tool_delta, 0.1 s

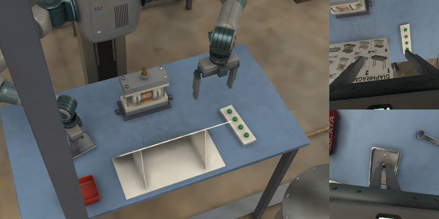R -312 1511 921, -1 100 1, -56 -1 83, 12. L 218 1229 995, 0 100 0, 92 0 39, 128. Base. Camera 2420, 3 81 59, 100 -3 0

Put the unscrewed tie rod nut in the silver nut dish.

R500501511501499500495 L500500500 B500500500
